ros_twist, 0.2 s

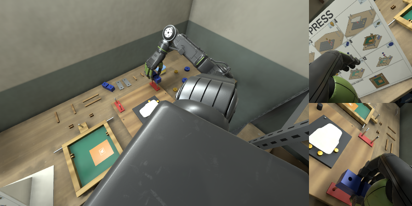R 319 -471 910, -1 -1 -100, 36 93 -1, 26, tips 15 27 124, 21 68 125, 4 68 125, -12 67 122, -28 67 110. L 331 357 969, -1 -1 -100, -91 42 0, 96, tips 15 12 123, 21 -106 124, 4 -106 125, -13 -107 122, -28 -104 102. Base. Head -57 57. Camera 59 -59 1383, 29 -45 -84, -84 -54 0

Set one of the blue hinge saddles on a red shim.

right_twist: {linear: {x: 0.003, y: 0.009, z: -0.022}, angular: {x: 0.00, y: -0.01, z: 0.04}}
right_gripper: {position: 0.011}
right_thumb: {thumb_x: 0.000, thumb_y: 0.000, thumb_z: 0.000}
right_index: {index_x: 0.000, index_y: 0.000, index_z: 0.000}
right_middle: {middle_x: 0.000, middle_y: 0.000, middle_z: 0.000}
right_ring: {ring_x: 0.000, ring_y: 0.000, ring_z: 0.000}
right_little: {little_x: -0.001, little_y: -0.006, little_z: 0.000}
left_twist: {linear: {x: 0.000, y: 0.000, z: 0.000}, angular: {x: 0.00, y: 0.00, z: 0.00}}
left_gripper: {position: 0.096}
left_thumb: {thumb_x: 0.000, thumb_y: 0.000, thumb_z: 0.000}
left_index: {index_x: 0.000, index_y: 0.000, index_z: 0.000}
left_middle: {middle_x: 0.000, middle_y: 0.000, middle_z: 0.000}
left_ring: {ring_x: 0.000, ring_y: 0.000, ring_z: 0.000}
left_little: {little_x: 0.000, little_y: 0.000, little_z: 0.000}
cmd_vel: {linear: {x: 0.000, y: 0.000}, angular: {z: 0.00}}
head: {pan: 0.00, tilt: 0.00}
